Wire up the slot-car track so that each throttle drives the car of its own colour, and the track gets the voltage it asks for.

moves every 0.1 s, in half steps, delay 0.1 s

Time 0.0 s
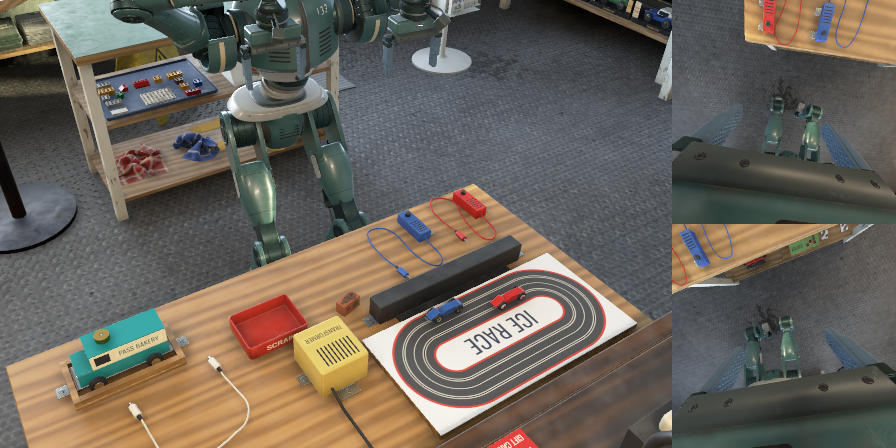C539 R469673587501600500409501458110e395630598 L545678613500600500410499457110e584636676

hold
B503498501
B509494502
B519488504
B528482506
B536476508
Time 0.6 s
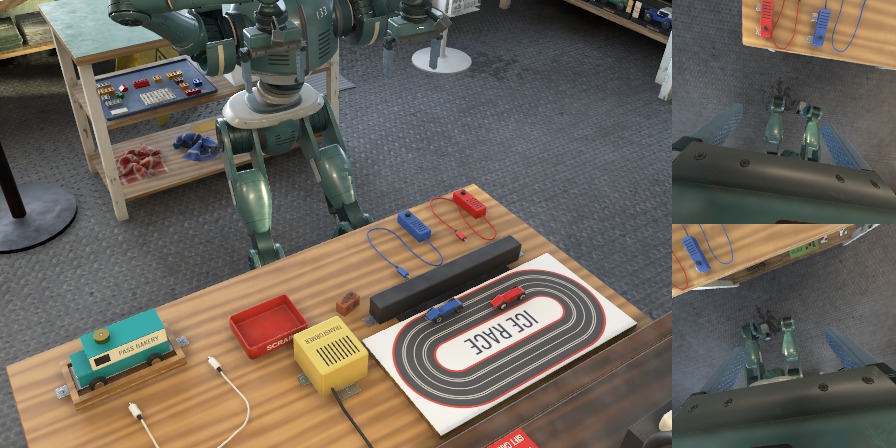C539 R469673579501600500410501456110e395630589 L545678606500600499410499456110e583636669

B543472509
B548469511
B551467512
B553466512
B553466511
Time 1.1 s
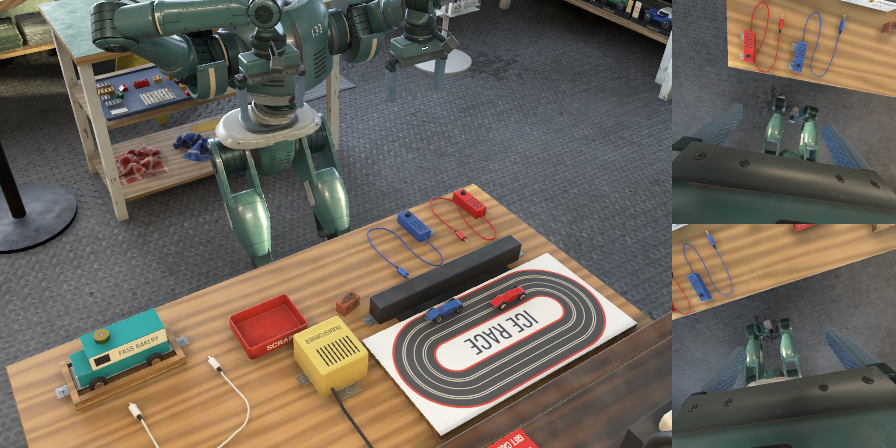C539 R470673547501600500412501453110e395630555 L545678578500600500412499452110e580636642

B551467511
B547470511
B542473510
B536477508
B528482506
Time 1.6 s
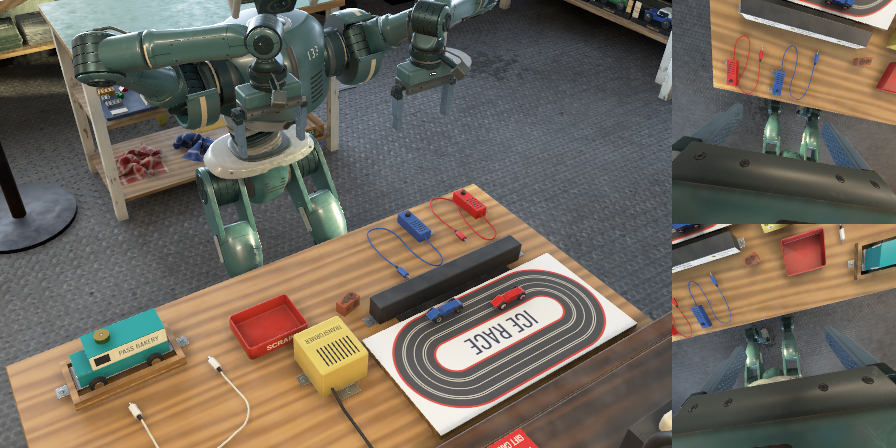C539 R472673518501600500414501449110e397630523 L545678551500600500414499449110e578636617

B519487504
B510493502
hold
hold
hold
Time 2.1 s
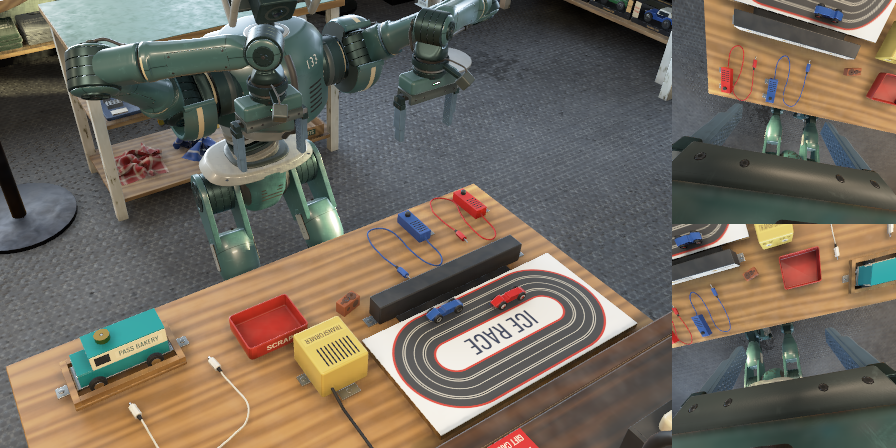C539 R472673512501600500414501449110e397630516 L546678546500600500415499448110e577636612

hold
hold
L508518503500500500460
L518540504500502500460
L529564508500502500460
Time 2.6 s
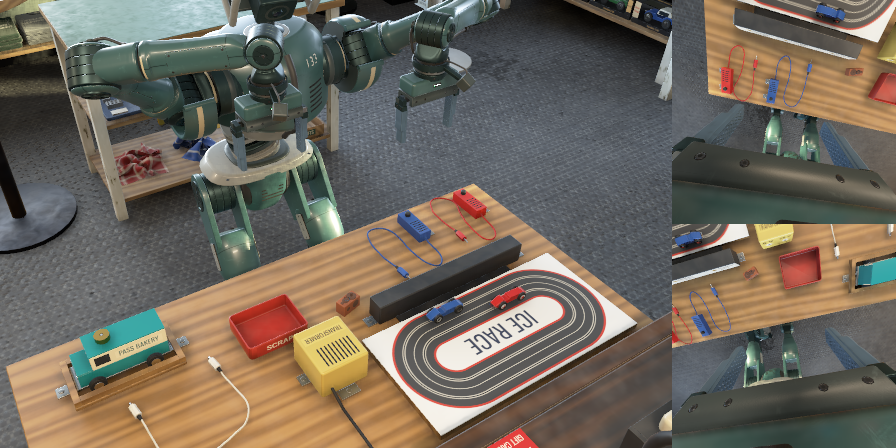C539 R472673512501600500414501449110e397630516 L547682546500600500414499449098e579639613

L537582510500502500460
L540594511500502500460e527542522
L542598512500502500460e523538522
L542598512500504500460
L544596511
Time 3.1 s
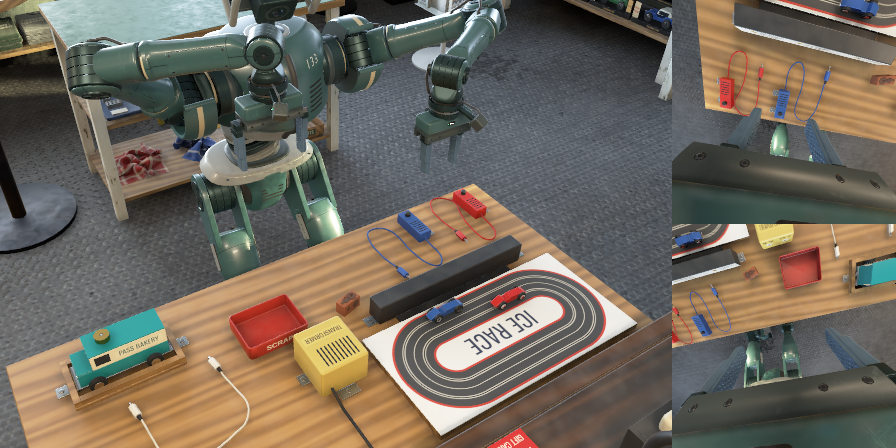C539 R472673512501600500414501449110e397630516 L558707549499600500413499451053e586650618

L544596511500502500500
L542598512499502498500
L540598511499504498500
L538596512e508534507
L534584509500502500500
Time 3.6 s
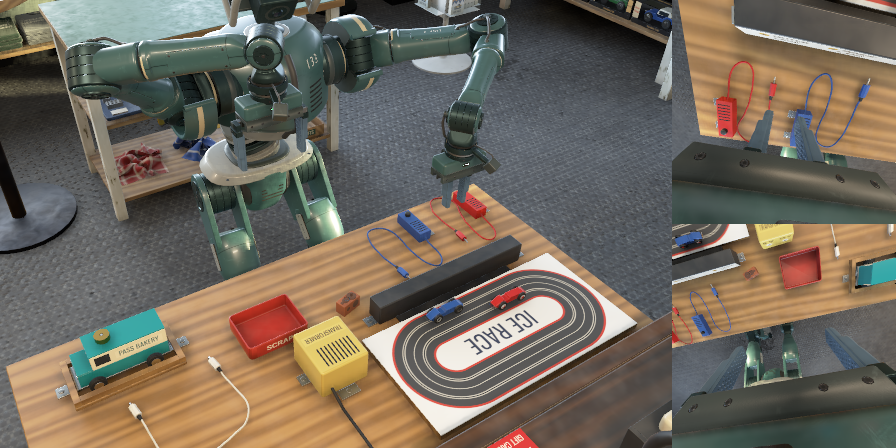C539 R472673512501600500414501449110e397630516 L569734553500600500412500453031e590662622

L526570507
L516550505
L510534502
L507520501
L503512501
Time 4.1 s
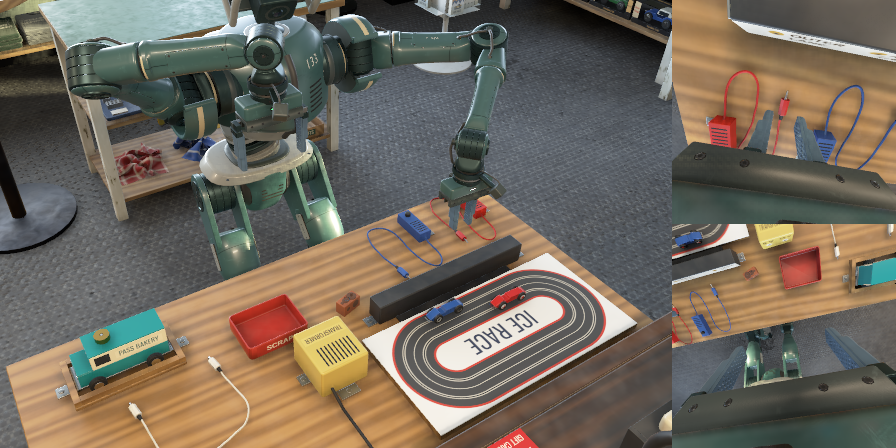C539 R472673512501600500414501449110e397630516 L573747554500600500411500454031e591667622

hold
L500502500
hold
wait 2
L501518497502502499500
L502534495
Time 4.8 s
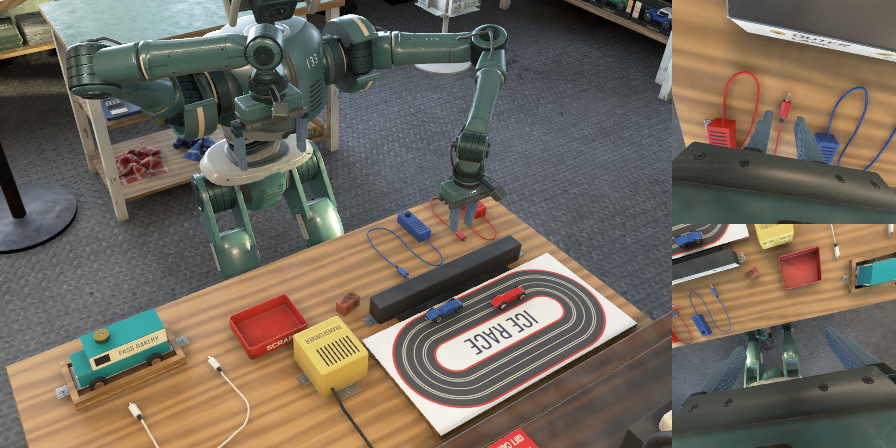C539 R472673512501600500414501449110e397630516 L573748554500600500411500454031e591668621

L501536497
L500526500
L500512500
L500504500
hold
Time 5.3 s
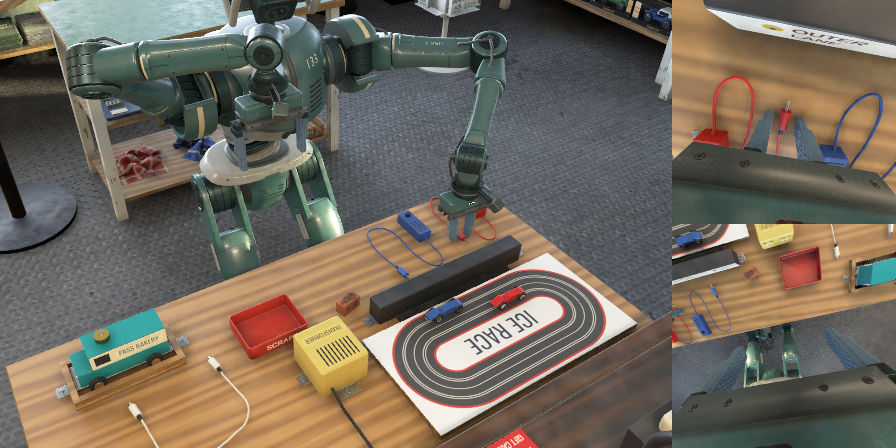C539 R472673512501600500414501449110e397630516 L574755554500600501411500454031e591671619

L500500500500500500469
hold
hold
hold
hold
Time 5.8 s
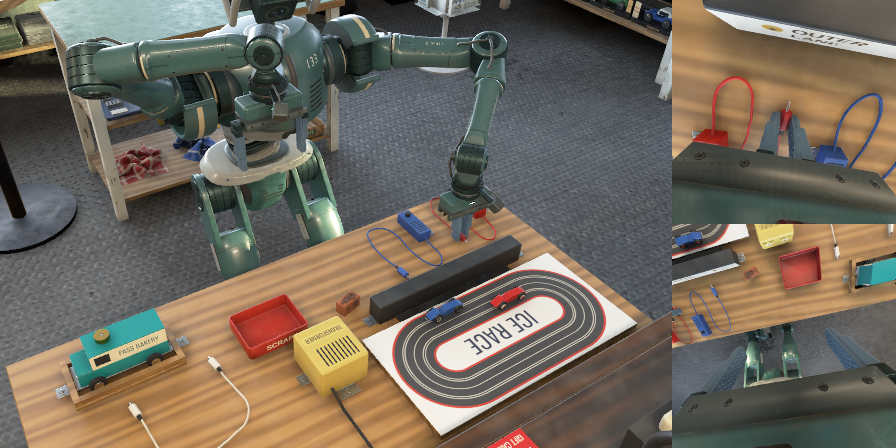C539 R472673512501600500414501449110e397630516 L574755554500600501411500454013e591671619

hold
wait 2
L500480500
L499458498
L489442488500498500500e496470497
L479440473500496500500
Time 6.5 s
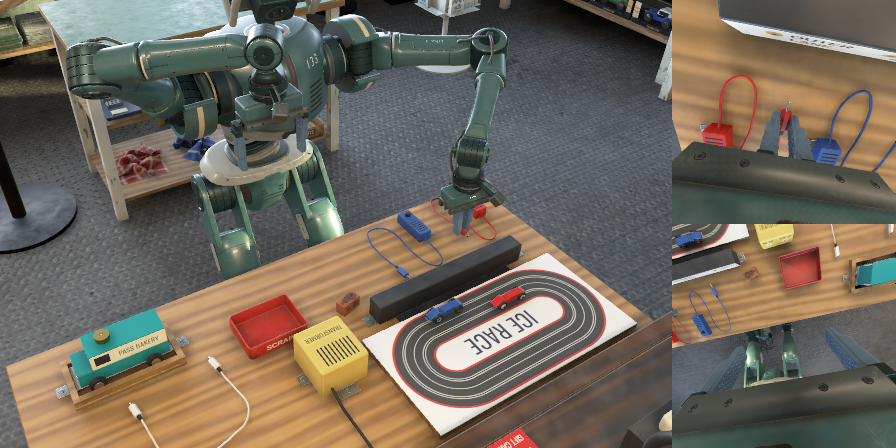C539 R472673512501600500414501449110e397630516 L573747553500600500411500454012e591667620

L460458449500494500500
L447482433500494500500
L449506432500494500500
L461518439498494501500
L475524457
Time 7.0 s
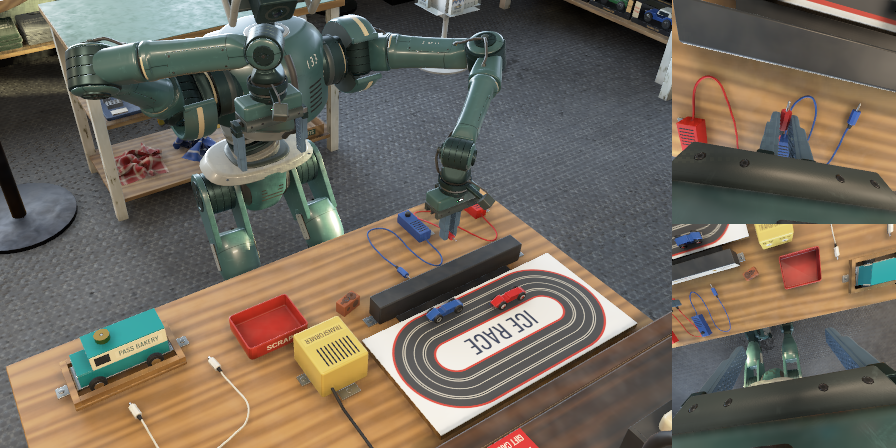C539 R472673512501600500414501449110e397630516 L562744536500600501414501449012e585666603

L487522471498498501500
L493516481
L496512488
L499508494
L500506496
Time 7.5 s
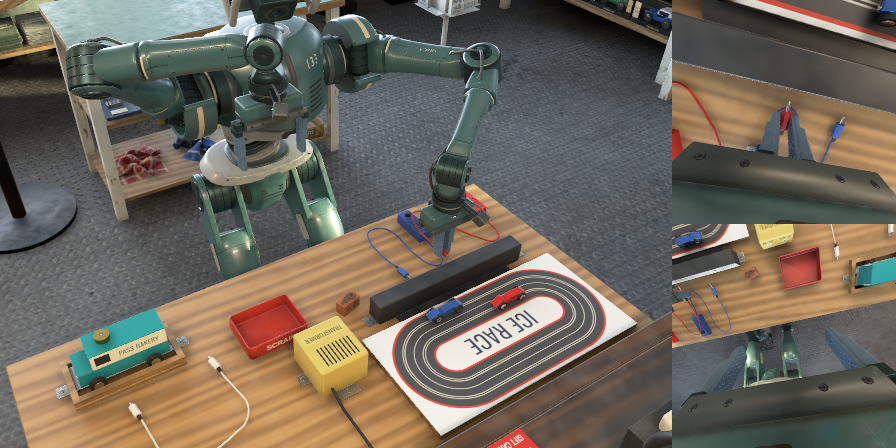C539 R472673512501600500414501449110e397630516 L560748531500600500415500448012e583669598

hold
hold
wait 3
L504500498
L507500496
L510500497
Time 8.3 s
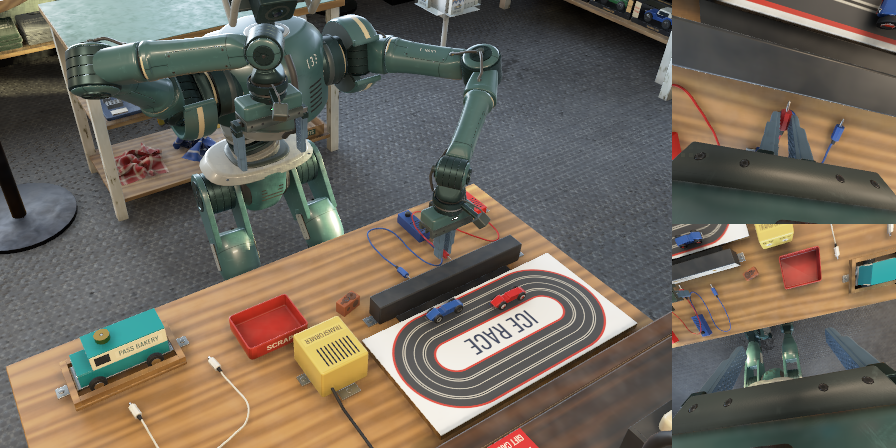C539 R472673512501600500414501449110e397630516 L561748531500600500414500448012e583669597

L510500497
L509500495
L508500494
L508500494
L505500493
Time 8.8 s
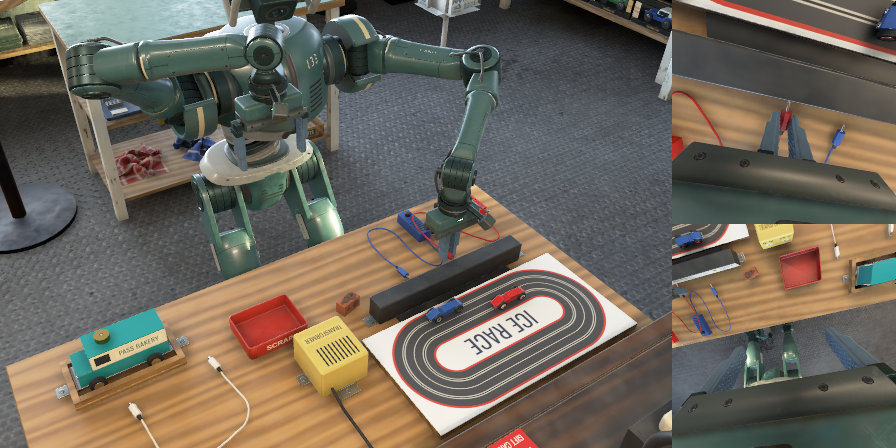C539 R472673512501600500414501449110e397630516 L563748529500600500414500448012e583669597

L504500491
L504500491
L506498490
L507498487
L508500485
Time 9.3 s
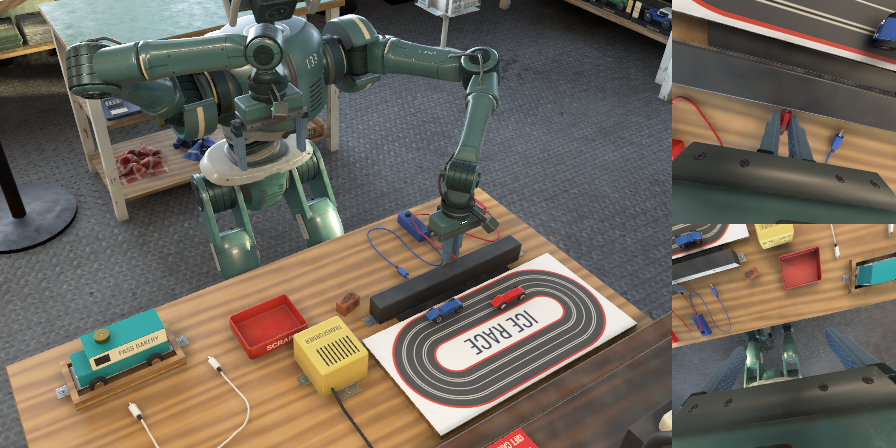C539 R472673512501600500414501449110e397630516 L564748527500600501415500448012e582670595

L507498487
L508500485
L510500481
L509500482
hold
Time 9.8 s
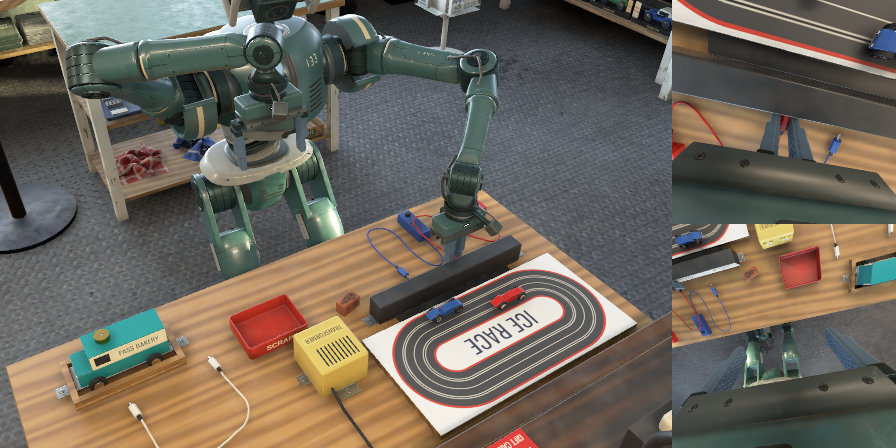C539 R472673512501600500414501449110e397630516 L565748526500600502414500448012e581671594

hold
hold
L503500492e499494498
L501500497e501492502
L500500500
L498500501
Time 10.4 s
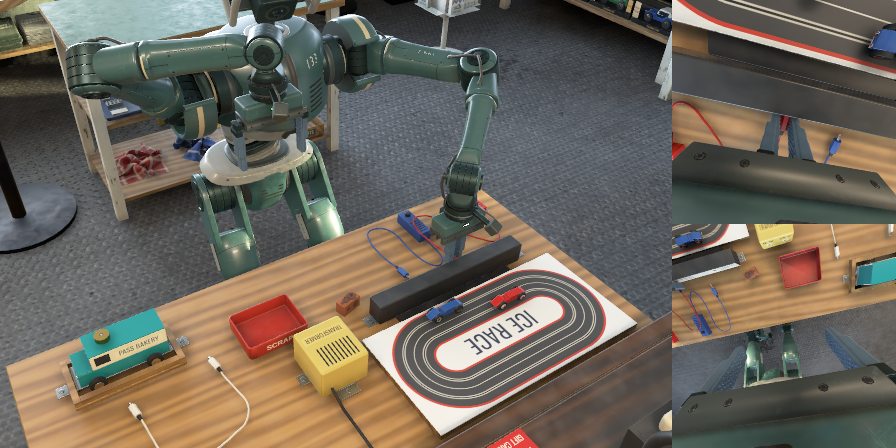C539 R472673512501600500414501449110e397630516 L565748526500600500414500448012e581670594

hold
hold
L498500501500500500516
hold
hold
hold
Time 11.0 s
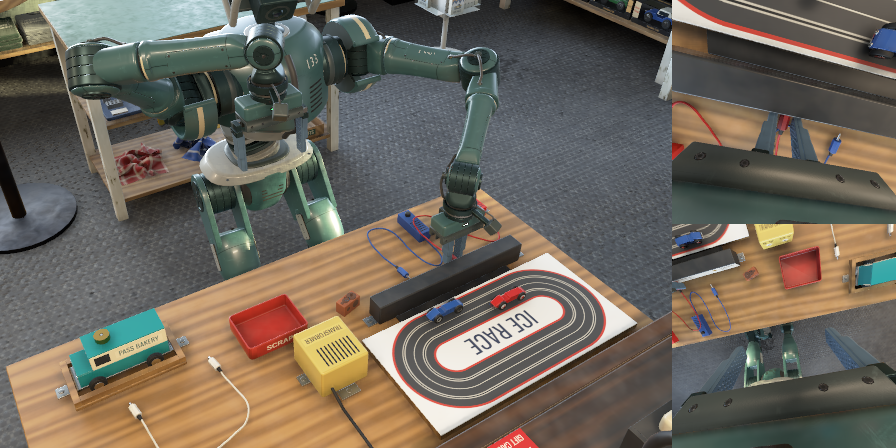C539 R472673512501600500414501449110e397630516 L565748526500600500415500448028e581669594

hold
hold
L498480505
L491462509
L474462507
L454474499500498500500
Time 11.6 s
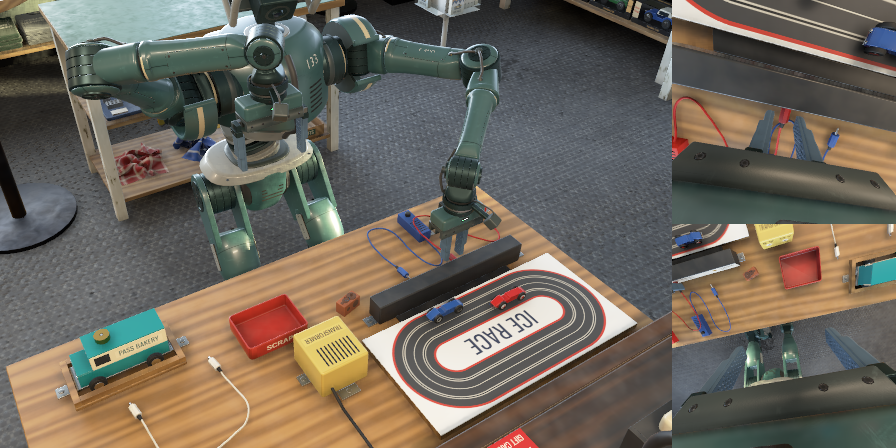C539 R472673512501600500414501449110e397630516 L563743527500600500415500448028e582666596

L431488489500496500500
L412500483500492500500
L415516484500492500500e467498454
L430526487500494500500
L451526492499496503500
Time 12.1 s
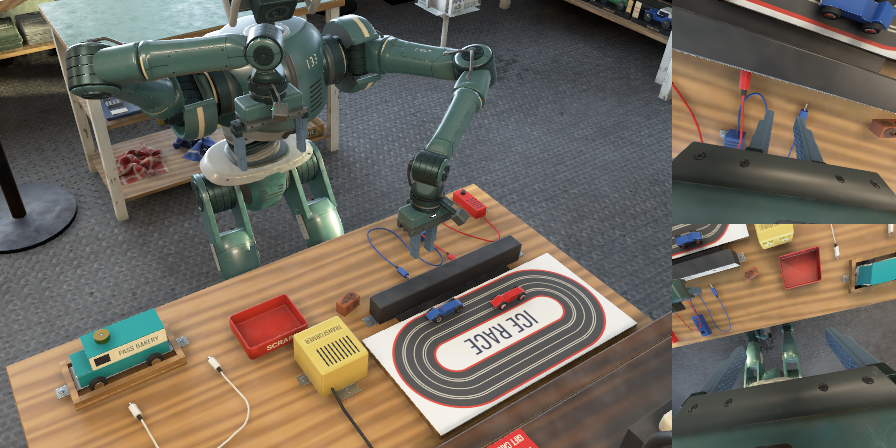C539 R472673512501600500414501449110e397630516 L544743524500600500417500444028e575665586

L470522495
L482516496
L489510497
hold
hold
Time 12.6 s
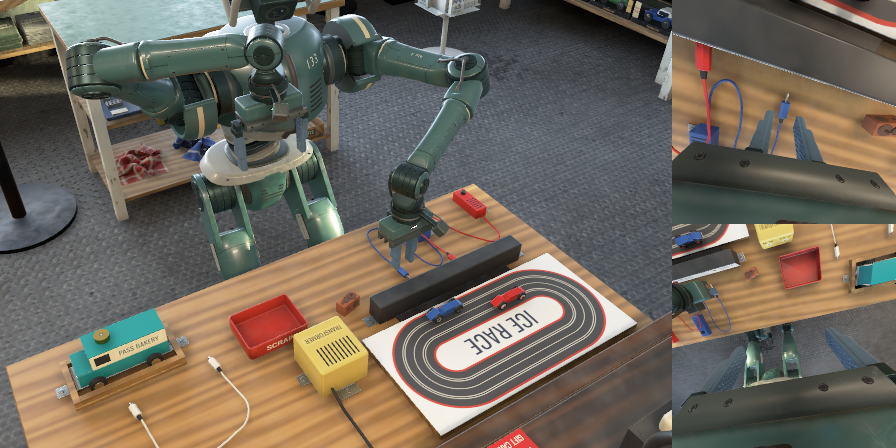C539 R472673512501600500414501449110e397630516 L537748522499600500418499442028e573668583

hold
hold
hold
L501520502501500497500
L503536501
L503536501
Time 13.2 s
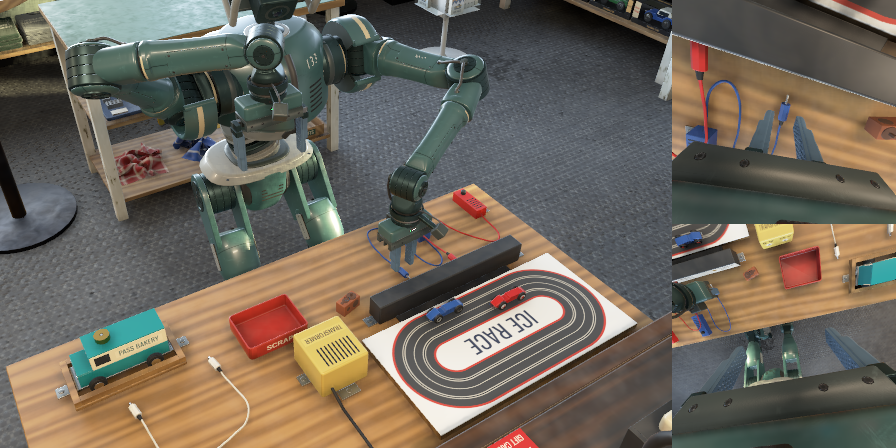C539 R472673512501600500414501449110e397630516 L538751523500600500418501442028e572670582

L500526500
L498514501
hold
hold
L500500500500500500472
hold
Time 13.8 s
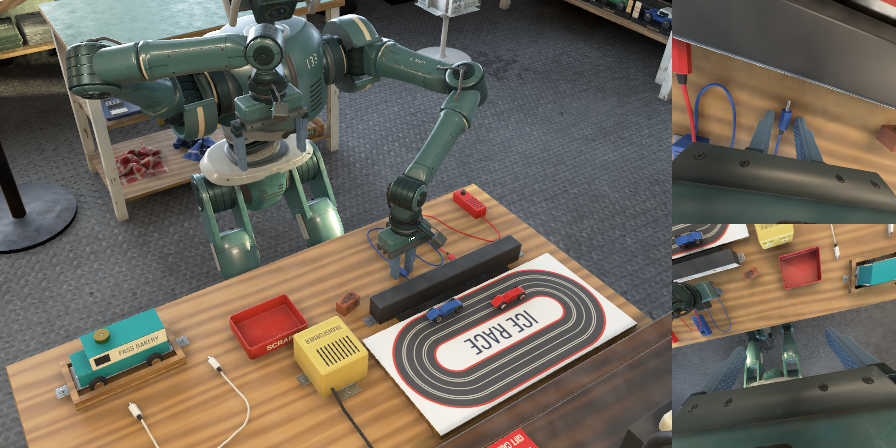C539 R472673512501600500414501449110e397630516 L538755523500600500418500443028e572672582

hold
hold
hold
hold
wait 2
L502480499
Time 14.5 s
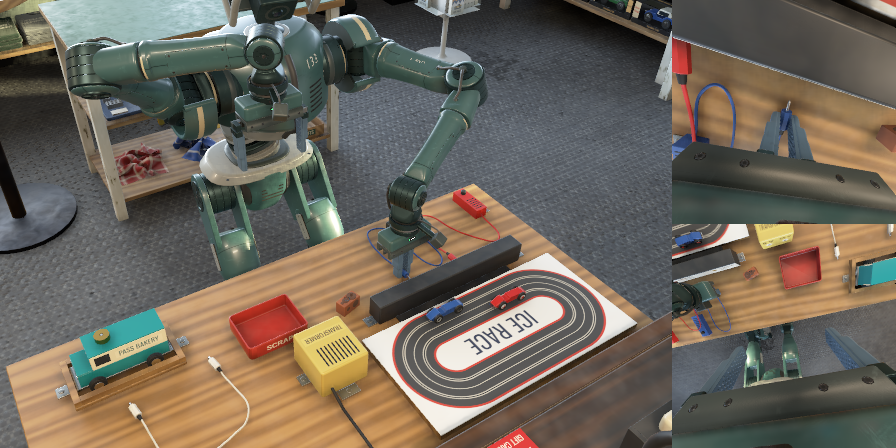C539 R472673512501600500414501449110e397630516 L538755523500600500418501443012e572672582

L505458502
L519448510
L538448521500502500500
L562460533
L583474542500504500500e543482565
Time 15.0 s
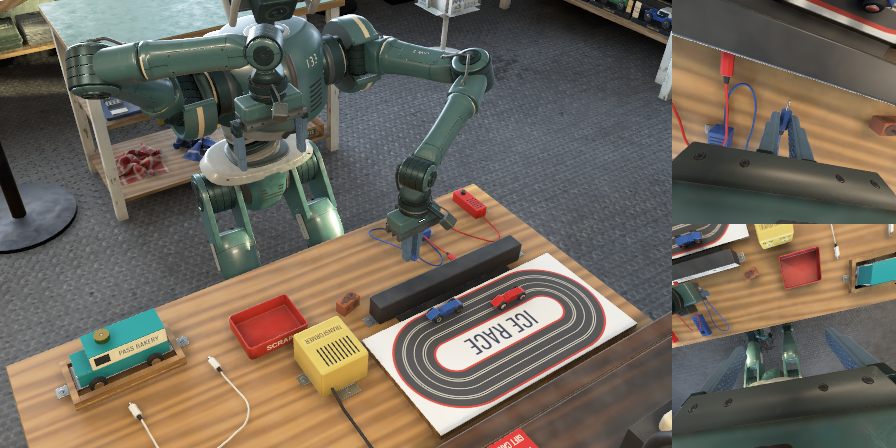C539 R472673512501600500414501449110e397630516 L546743527500600500418500443014e578665590

L594488550e542488573
L597496551502504499500
L597502551502506499500
L593506548
L581512539500502500500
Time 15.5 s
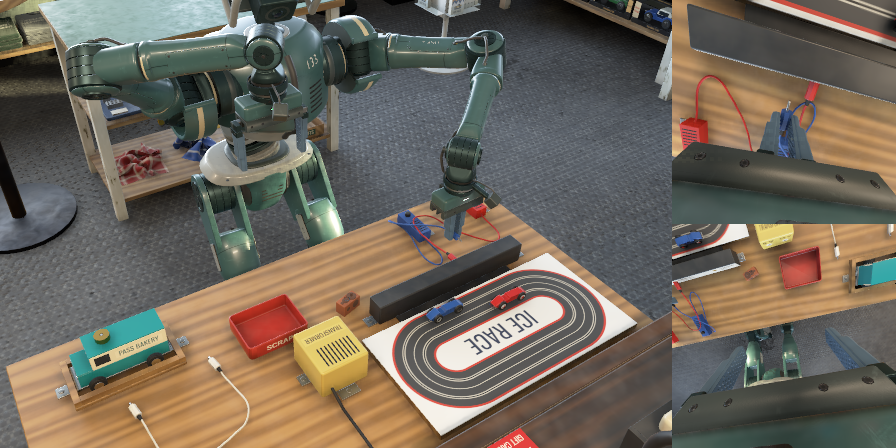C539 R472673512501600500414501449110e397630516 L571742541500600500415500447012e588665610

L564518527500502500500
L543520514
L530520505
L519516501
L512512501
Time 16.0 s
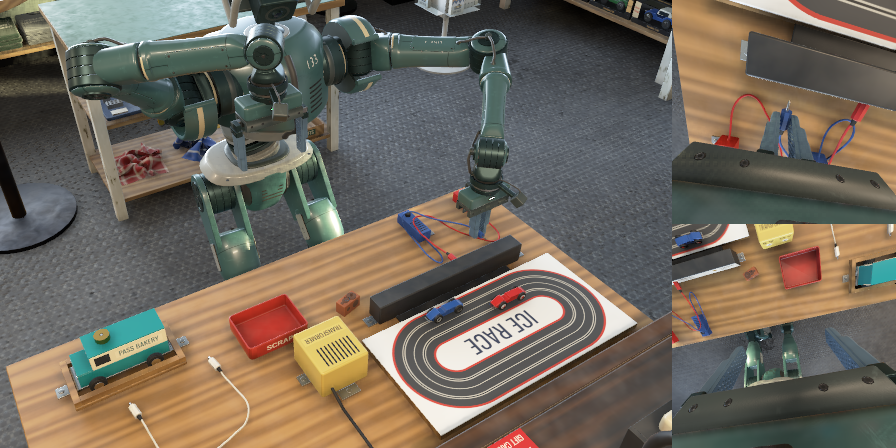C539 R472673512501600500414501449110e397630516 L582747545500600500415500448012e590669616

L506508499
L504506498
hold
hold
L500500500
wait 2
L502500499501502502500
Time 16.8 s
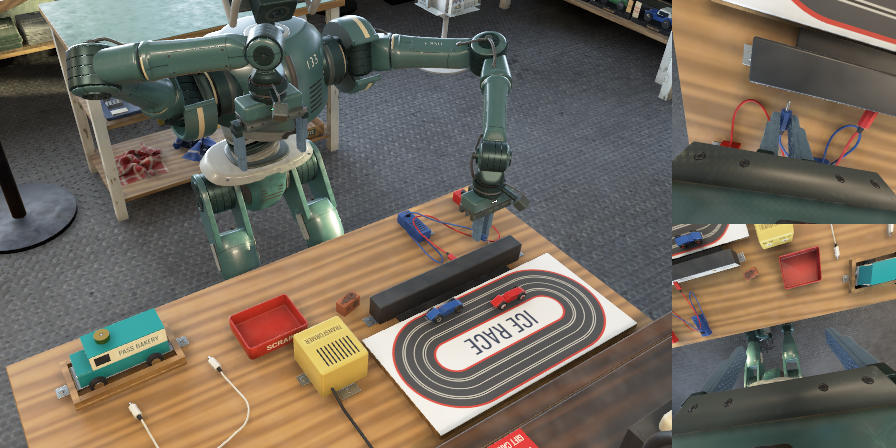C539 R472673512501600500414501449110e397630516 L583748545500600500415500448012e590669615

L505500497
L510500497e498494492
L510500497
L509500495
L508502494
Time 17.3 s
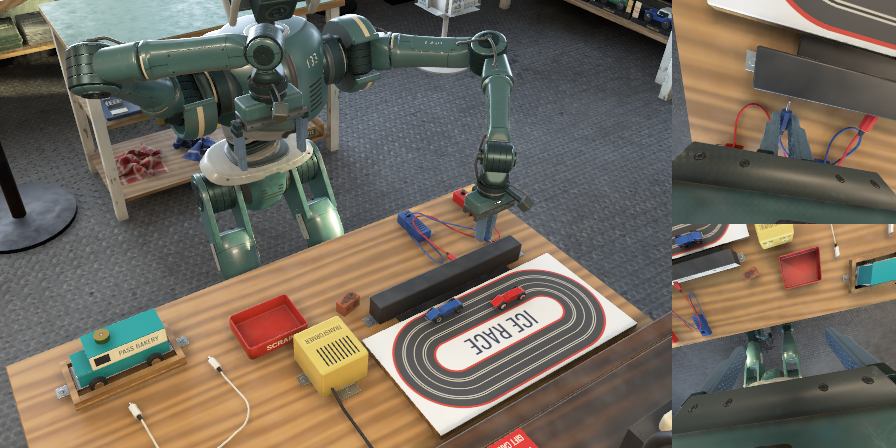C539 R472673512501600500414501449110e397630516 L586748544500600500414500448012e589669614

L507500492
L504500491
L504500491
L504500491
L506498490
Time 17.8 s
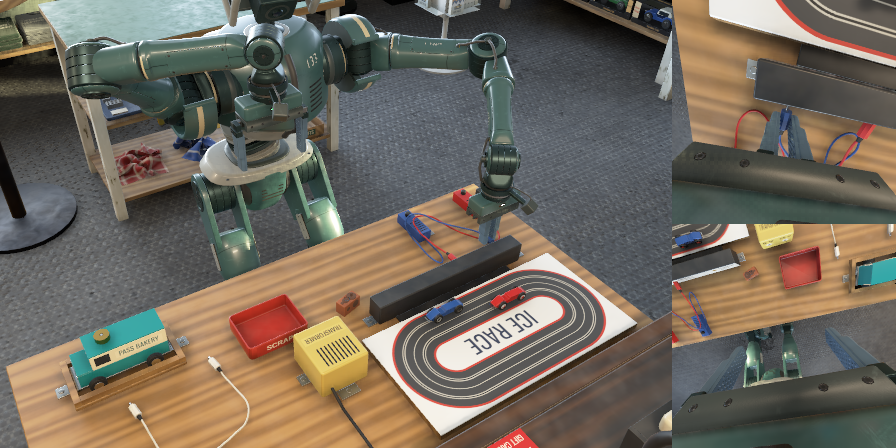C539 R472673512501600500414501449110e397630516 L587748542500600500414500448012e589669612

L505498488
L507500487
L507500487
L506500486
L510500484
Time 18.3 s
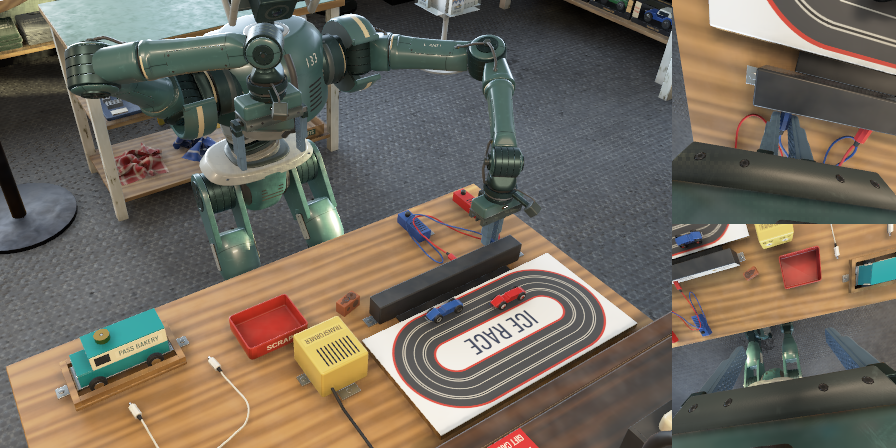C539 R472673512501600500414501449110e397630516 L588748541499600501414500448012e588670610

L508500485
hold
hold
hold
L503500494
L502500499
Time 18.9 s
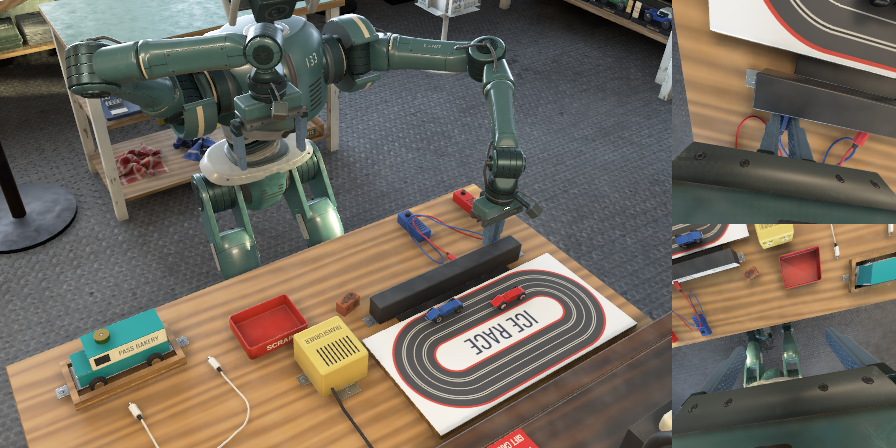C539 R472673512501600500414501449110e397630516 L589748540499600501414500448012e588670610

L498500501
L499500503
hold
hold
L498500501500500500516
hold
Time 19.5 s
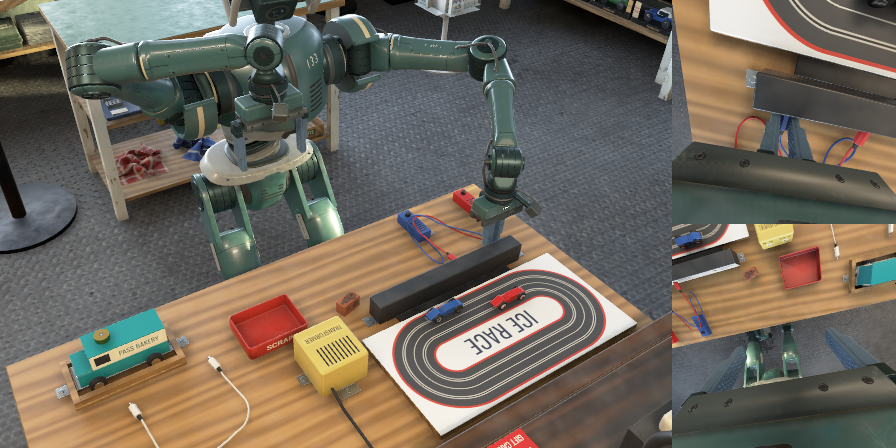C539 R472673512501600500414501449110e397630516 L588748540500600500414500448012e589670611

hold
hold
hold
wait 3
R499518494500500500460 L498482505
R496538484500500500460 L495464512
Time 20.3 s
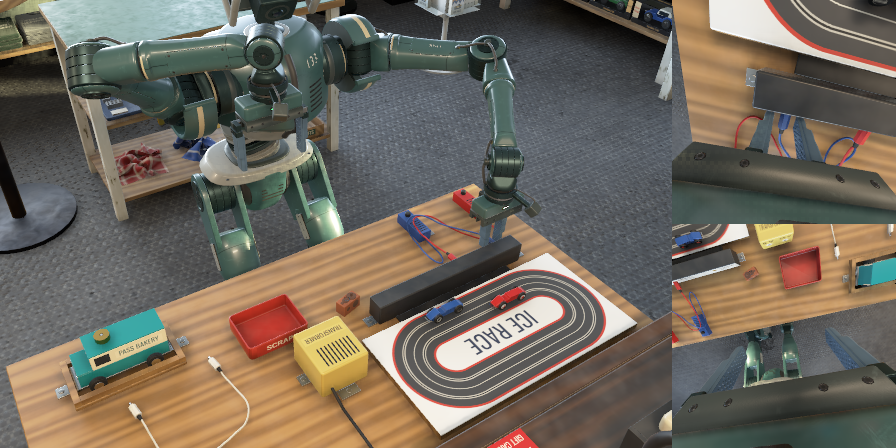C539 R472673512501600500414501449110e397630515 L588748541500600500414500448028e589669612

R493562474500500500460 L488446524
R490580469500500500460 L482434539
R490590464500500500460e488536481 L479434547
R489594463500500500460e492534484 L480442549
R489596463500500500460e493538481 L484456538
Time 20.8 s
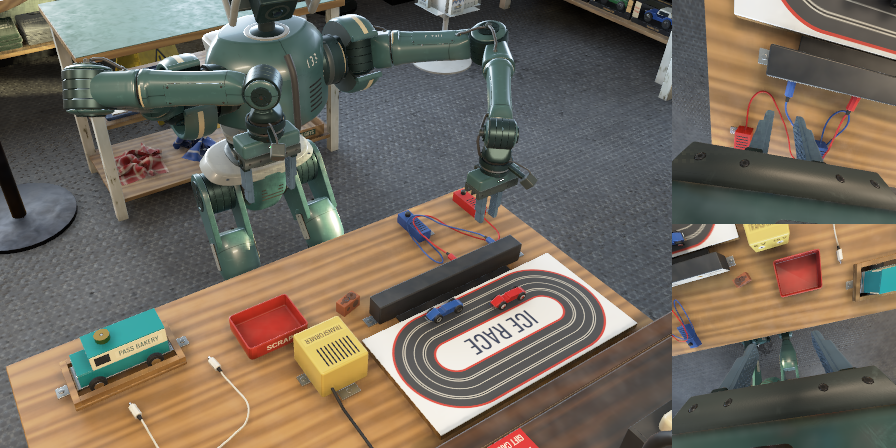C539 R470693504501600500414501449065e394640510 L584732550500600499414500448028e591663624

R489596463e499540480 L490472523503500501500
R490596460e500540482 L495488512
R490596460e502540483
R489594463e502540483 L500500500
R489590463498498501500e507538483
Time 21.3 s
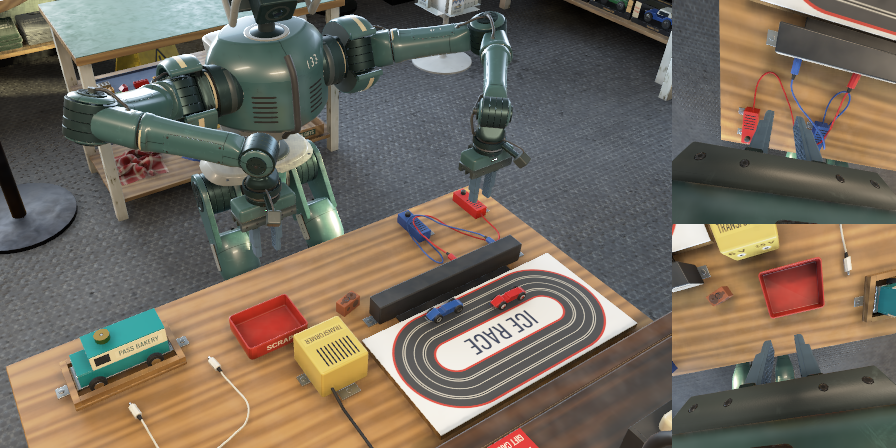C539 R467720493500600501414501449030e395651505 L582727554499600500414500448028e591662627

R492580468e509532486
R493564474e508526489
R495544482e505518493
R496530488
R498518492
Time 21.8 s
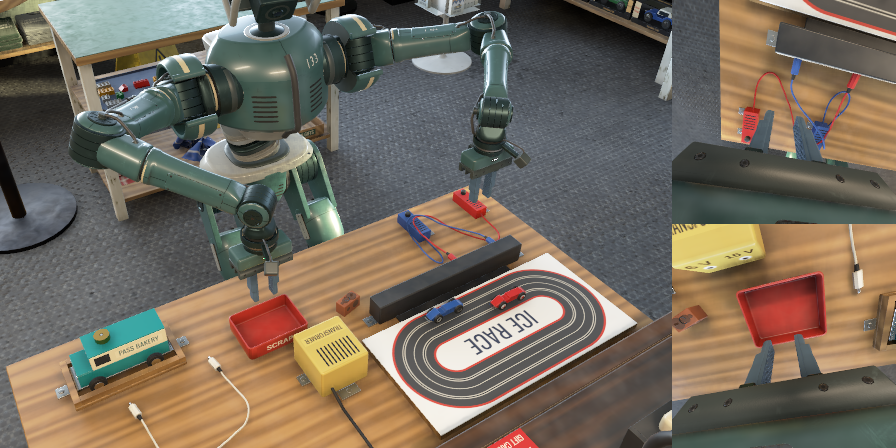C539 R465738486500600500415500448030e397657503 L582727554499600501414500448028e591661627

R500510496
R499504498
R500502500
hold
hold
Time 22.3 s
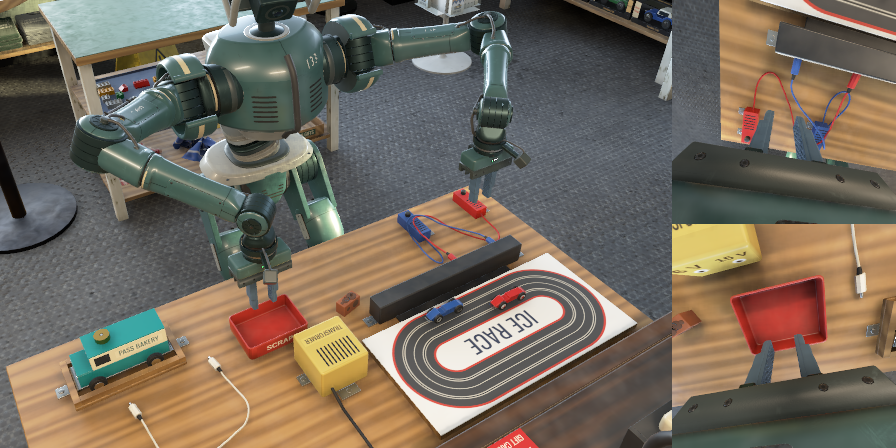C539 R465740485500600500415500448030e397658502 L582727554499600501414500448028e591662627

hold
R500518500
R500536500e503524494
R500548500e503536492
R498548501
R495538507
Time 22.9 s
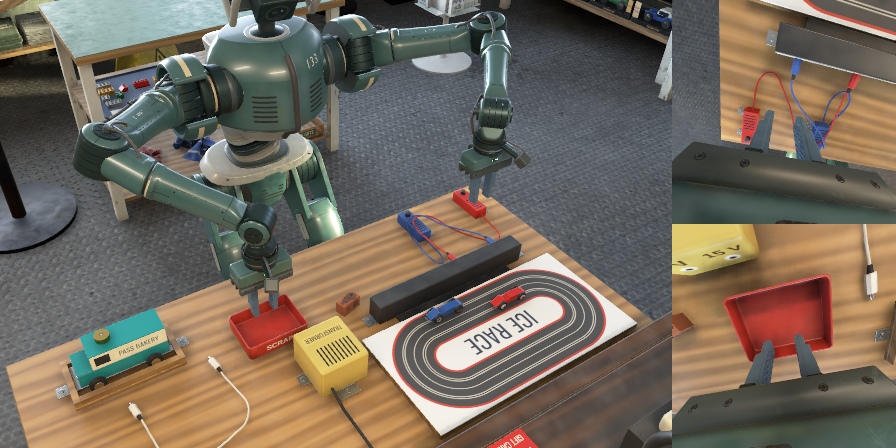C539 R465748485500600500415500448030e398664501 L582727554499600501414500448028e591662627

R493522513
R488510520
R483504524
R484500526
R486500525
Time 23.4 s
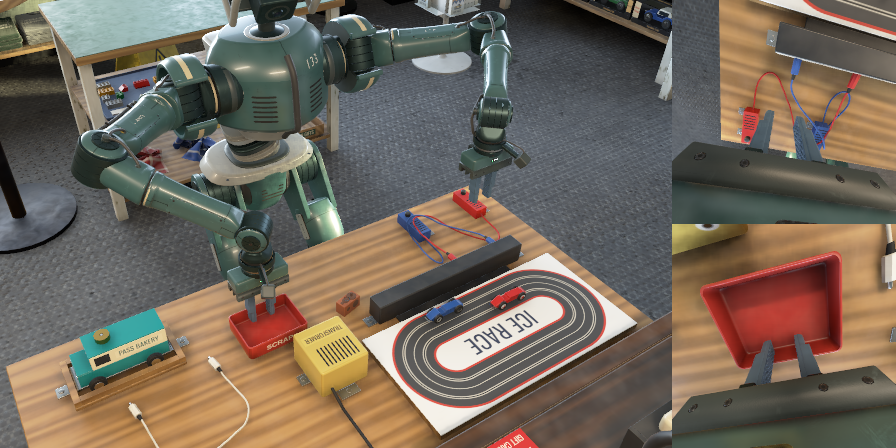C539 R462752490500600500415500448030e394665502 L582727554499600501414500448028e591662627

R492498515
R497492504
R501472497
R502454499
R500452500
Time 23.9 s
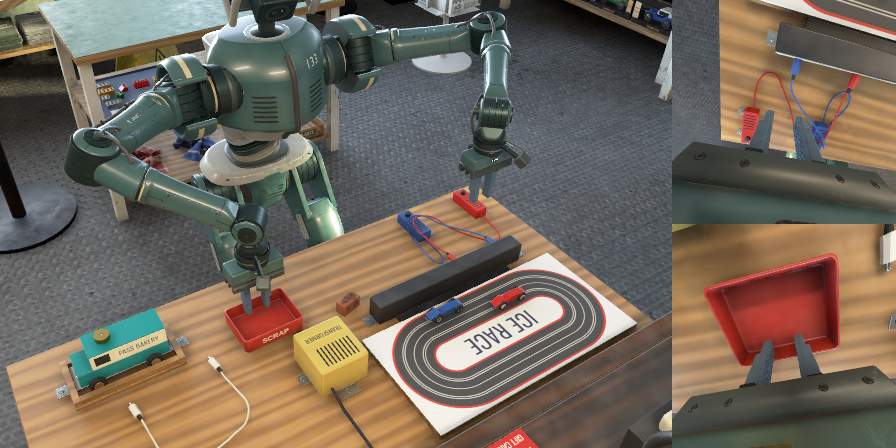C539 R461748492500600500415500448030e392663503 L582727554499600501414500448028e591662627

R500460500
R500478500
hold
hold
R494500488500508500500
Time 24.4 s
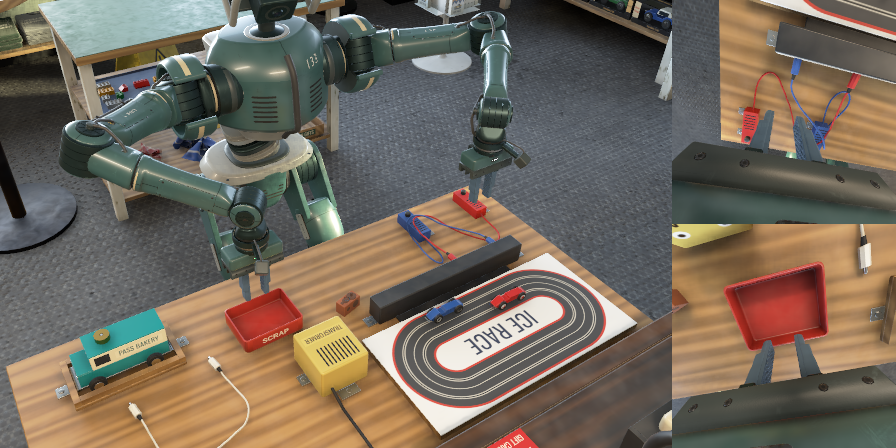C539 R461741493500600500415500448030e390661504 L582727554499600501414500448028e591662627

R488500477500520500500
R487500475500536500500e495496503
R488502477500550500500e496496502
R489500474500560500500e496498502
R487500475500568500500e495500503
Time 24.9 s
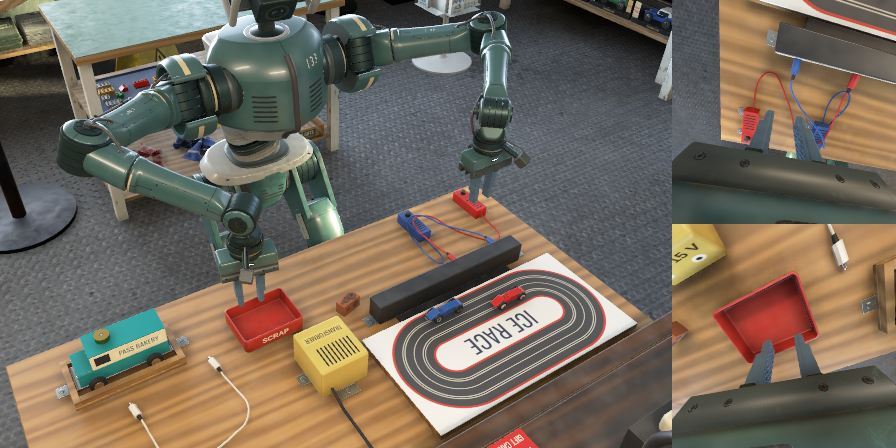C539 R458741487500600500403500477030e389661504 L582727554499600500414500448028e591661627

R488500477500570500500e496500502
R488500477500570500500e496498502
R489500474498570501500e496508500
R489500474498570501500e491518500
R488500477500570500500
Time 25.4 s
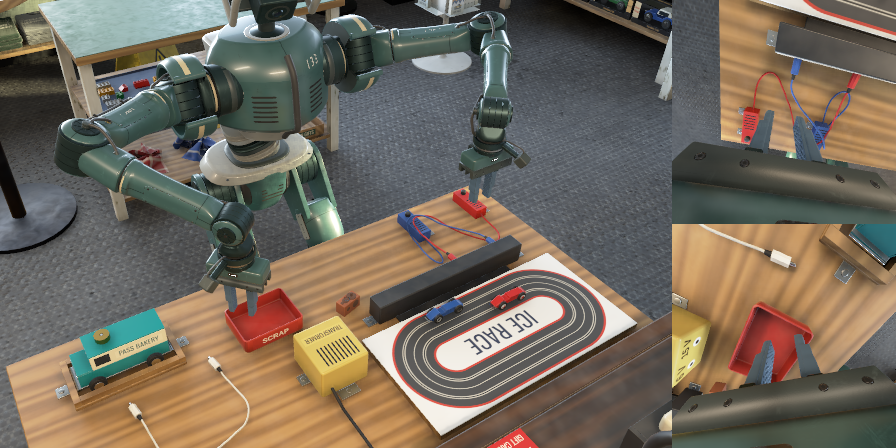C539 R455741480500600500409500542030e388663504 L582727554499600500414500448028e591662627

R487500475499570498500
R488500477497570499500
R488500477498570501500
R487500475500568500500
R489500474500568500500e500498500
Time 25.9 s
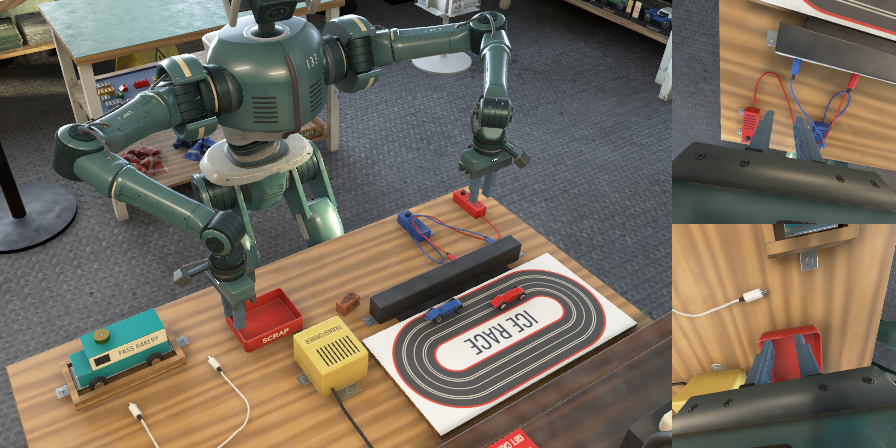C539 R452741473500600500454500589030e386664505 L582727554499600501414500448028e591662627

R488502477500570500500e504492500
R490500476500570500500
R489500474500570500500
R488500477500570500500
R486502478498570501500
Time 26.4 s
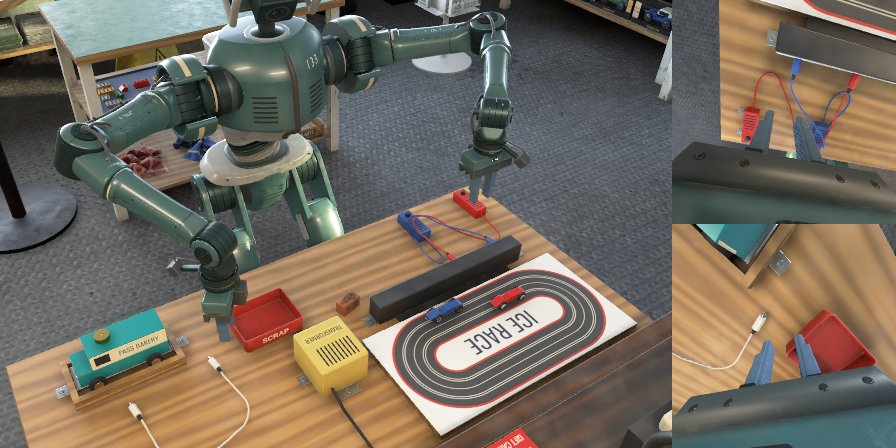C539 R448742466500600500519500598030e387664504 L582727554499600501414500448028e591662627

R487502475498568501500
R487512475500560500500
R488520477500548500500e501516497
R490524481500534500500e503518496
R493522486498522501500e504516495
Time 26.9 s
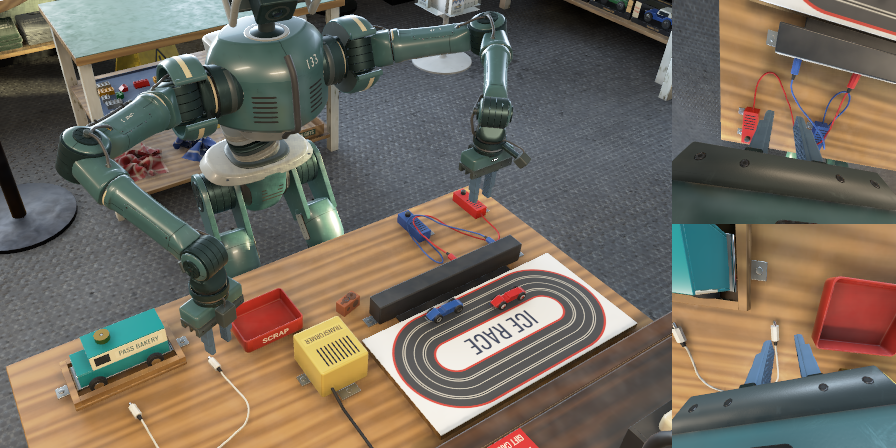C539 R445745460500600500568500574030e388666503 L582727554499600500414500448028e591662627

R495516491498514501500e504506498
R499510494500508500500e504502498 Le498494496
R500504496
hold
hold
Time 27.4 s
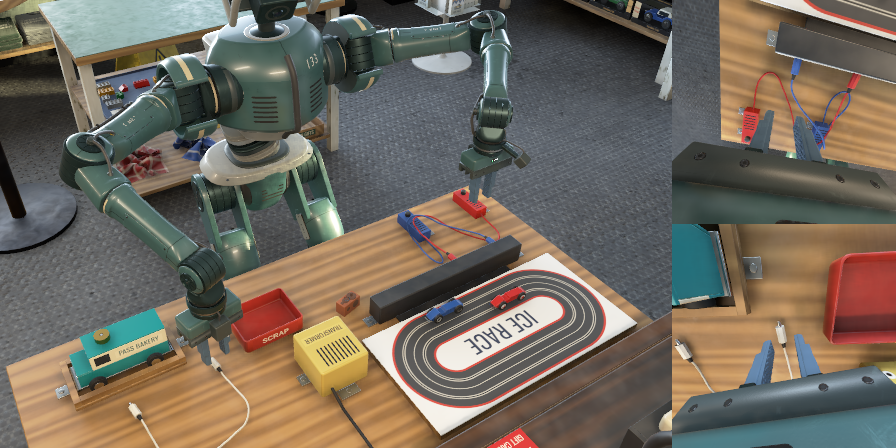C539 R444748458500600500574500567030e389668503 L582727554499600500414500448028e590661627

hold
hold
R498510501500504500500
R497522499500508500500
R497530499500506500500
R500530500500504500500
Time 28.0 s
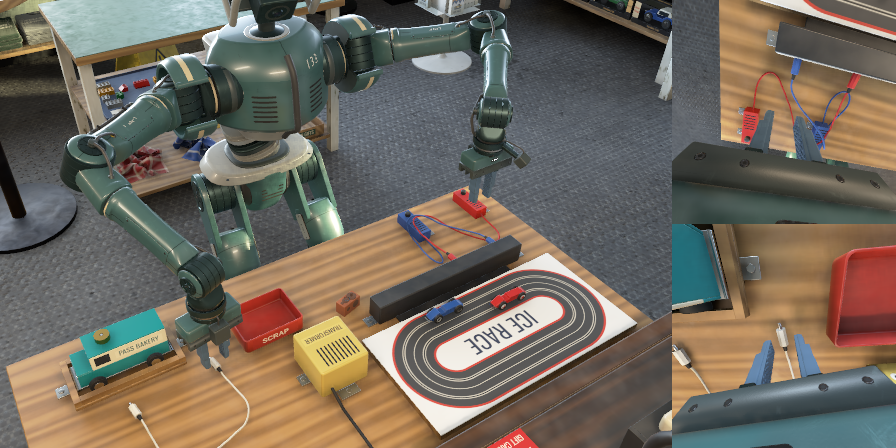C539 R444752458500600500577500564030e390669503 L582727554499600501414500448028e590661627

R500524500
R500514500
R499506498
hold
hold
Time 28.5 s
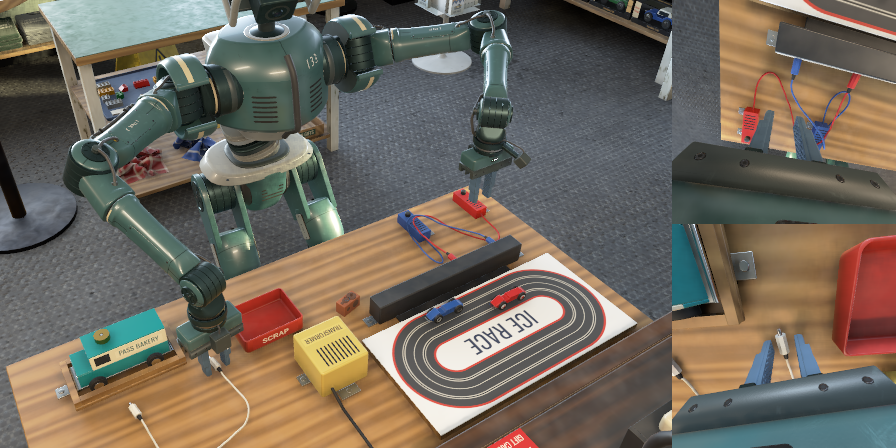C539 R444755458500600500577500563030e391671502 L582727554499600501414500448028e590661627

R500500500500500500470
hold
hold
hold
hold
hold
